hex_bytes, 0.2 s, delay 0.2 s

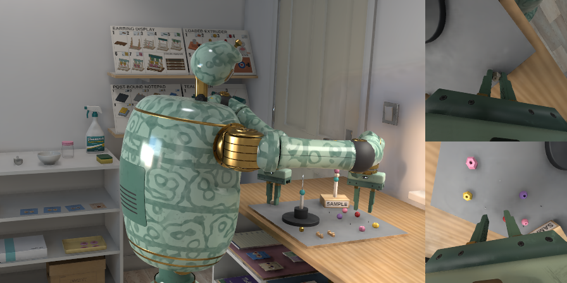R 507 537 1717, -2 100 1, -90 -2 44, 34. L 229 567 1859, -1 100 0, -80 -1 60, 17. Base. Camera 590, 1 19 98, 100 -3 0

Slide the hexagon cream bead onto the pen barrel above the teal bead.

800800800800800800B067FD8007DF800800800DD1800800800
